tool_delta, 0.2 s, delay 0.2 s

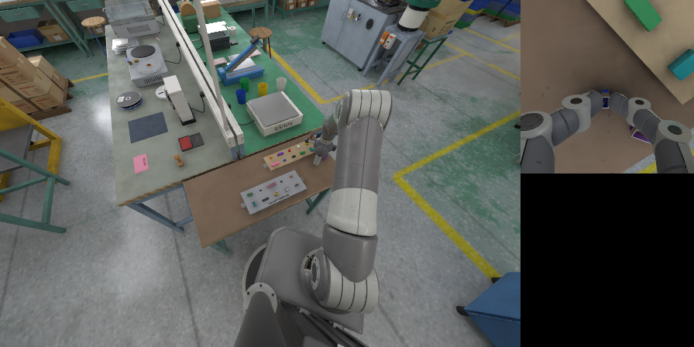R 335 857 589, 0 100 0, 38 0 92, 3, tips 0 -16 175, 30 119 162, 0 10 178, -30 119 162. Base. Head 20 60. Camera 883, 0 87 50, 100 0 0

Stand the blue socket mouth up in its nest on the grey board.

R500500485500500500497t500506498i500487508m500489495r500487509 B500500500
